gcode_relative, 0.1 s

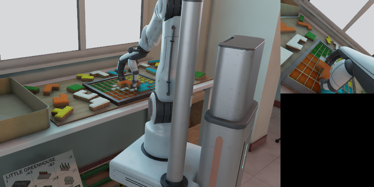R 428 -300 74, -1 -1 -100, 96 -28 -1, 63, tips 22 23 176, 34 107 178, 9 107 178, -14 60 79, -31 60 72. Base. Camera -340 865 570, 47 -80 -37, -85 -52 4

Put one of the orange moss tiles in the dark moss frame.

G91 G1 X0.2 Y-0.1 Z-2.4 A0.0 B0.0 C0.0 S48.1
